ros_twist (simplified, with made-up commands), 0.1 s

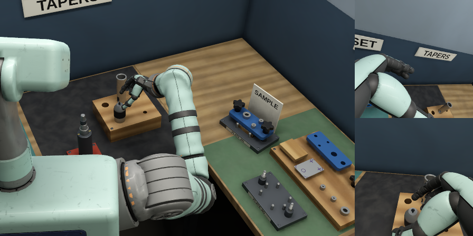R 527 -186 1023, -5 64 -76, 100 7 0, 35, tips 13 7 105, 13 72 106, 5 37 62. L 438 157 1309, 24 -89 -40, -91 -35 23, 81, tips 13 10 103, 18 -89 104, 3 -89 105. Camera -492 -159 1900, 72 -13 -68, -11 -99 8

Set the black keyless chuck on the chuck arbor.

right_twist: {linear: {x: 0.046, y: -0.092, z: -0.026}, angular: {x: 0.02, y: 0.01, z: -1.00}}
right_gripper: {position: 0.035}
right_thumb: {thumb_x: 0.000, thumb_y: 0.000, thumb_z: 0.000}
right_index: {index_x: 0.000, index_y: 0.000, index_z: 0.000}
right_middle: {middle_x: 0.000, middle_y: 0.000, middle_z: 0.000}
left_twist: {linear: {x: 0.000, y: 0.000, z: 0.000}, angular: {x: 0.00, y: 0.00, z: 0.00}}
left_gripper: {position: 0.081}
left_thumb: {thumb_x: 0.000, thumb_y: 0.000, thumb_z: 0.000}
left_index: {index_x: 0.000, index_y: 0.000, index_z: 0.000}
left_middle: {middle_x: 0.000, middle_y: 0.000, middle_z: 0.000}
